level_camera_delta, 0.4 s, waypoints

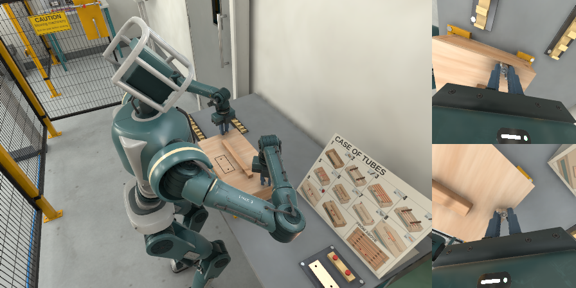R 135 832 700, 0 100 0, 97 0 -25, 17. L -25 833 1046, -1 100 1, 85 1 53, 17. Base. Camera 941, -5 66 75, 100 8 0

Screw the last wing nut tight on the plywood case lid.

R500499500500604500492 L501500500499603501492 B500500500
